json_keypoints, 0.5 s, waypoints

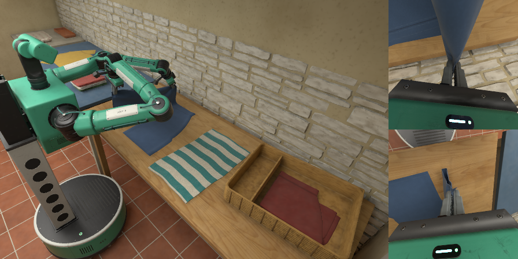R 376 -73 264, 0 31 -95, 0 95 31, 4. L 799 -75 158, 50 17 -85, 21 93 30, 5. Base. Camera -120 -1194 915, 56 55 -62, 72 -70 4
{"right": {"points": [375.8, -109.6, 378.0, 376.2, -83.9, 260.2, 376.2, -61.3, 267.5]}, "left": {"points": [739.7, -94.6, 260.3, 801.9, -62.8, 161.9, 796.6, -86.5, 154.2]}, "base": [0.0, 0.0, 0.000]}

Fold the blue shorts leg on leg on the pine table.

{"right": {"points": [375.3, -74.5, 377.9, 375.7, -46.7, 260.8, 375.7, -27.7, 267.0]}, "left": {"points": [742.7, -62.9, 260.2, 804.8, -31.3, 161.8, 799.8, -54.3, 154.3]}, "base": [0.0, -30.2, 0.000]}
